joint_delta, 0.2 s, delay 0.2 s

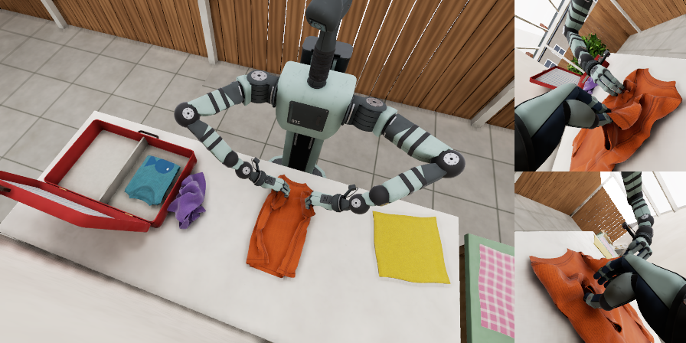R joints 97 45 46 124 -2 -10 -114, 336 -14 40, -2 41 -91, -4 91 41, 28, tips 12 17 104, 17 58 105, 4 57 106, -10 59 102. L joints 107 63 55 123 19 -25 -113, 374 106 95, 0 -34 -94, -1 94 -34, 0, tips 12 -31 106, 18 -40 105, 3 -39 106, -11 -38 102. Torso joints 689. Base. Camera 826 46 1082, -46 -16 -87, -33 94 0

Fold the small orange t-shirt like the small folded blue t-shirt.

R499503498499499497497486t500506500i500492500m500490500r500492500 Lt500492498i499504498m501503498r500499500 B500500500
